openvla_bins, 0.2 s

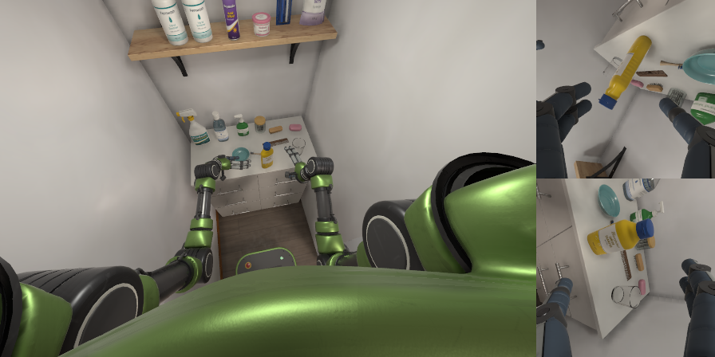R 99 -74 867, -41 -42 81, -3 -88 -47, 126, tips 0 -75 146, 12 74 147, -12 74 147. L -134 -92 921, 73 -19 65, -67 -35 65, 82, tips 0 50 146, 12 -49 147, -12 -49 147. Camera 962, 0 -45 -89

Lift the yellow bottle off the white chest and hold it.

123 128 129 137 136 108 255 128 128 128 128 128 128 128 128 128 146 115 136 145 108 169 167 128 128 128 128 128 128 128 128 128
